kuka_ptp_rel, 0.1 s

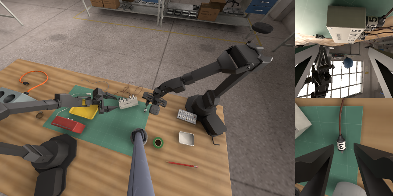R joints 72 0 129 8 30 -83, 162 -114 51, 5 38 -92, -51 -78 -35, 26. L joints 47 8 135 107 39 -138, 249 88 72, -2 -86 -51, 100 -3 1, 66. Camera -97 -20 649, 47 -15 -87, -31 -95 0

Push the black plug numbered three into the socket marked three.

R: PTP_REL {A1 0.03, A2 0.78, A3 -0.24, A4 0.00, A5 -0.46, A6 0.00}
R: GRIP(21.6)
L: PTP_REL {A1 0.26, A2 0.92, A3 -0.30, A4 0.60, A5 0.00, A6 -0.40}
